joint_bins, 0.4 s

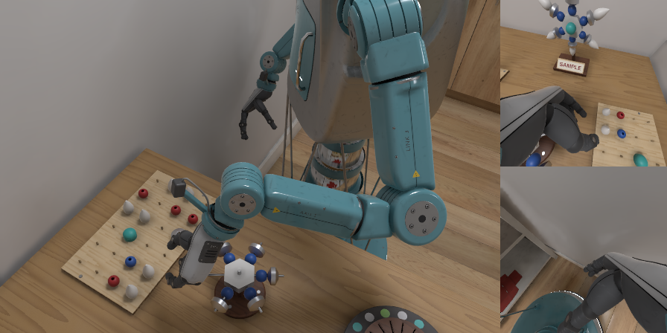R joints -19 26 -16 72 82 -28 4, 195 -227 562, -16 77 -61, 78 -28 -56, 96, tips 15 -12 123, 21 106 124, 4 106 125. L joints -9 38 14 121 28 -79 111, 429 412 864, 54 -46 -70, -11 -87 48, 24, tips 15 -20 124, 15 -74 126, 6 -43 74. Torso joints 317. Base. Camera 333 858 1598, -7 -67 -74, -99 10 0

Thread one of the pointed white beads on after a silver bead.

128 128 128 128 128 128 128 255 128 128 128 128 128 128 128 128 128 138 103 77 136 23 134 149 65 128 128 128 128 128 128 128 128 128 128 128 128 128
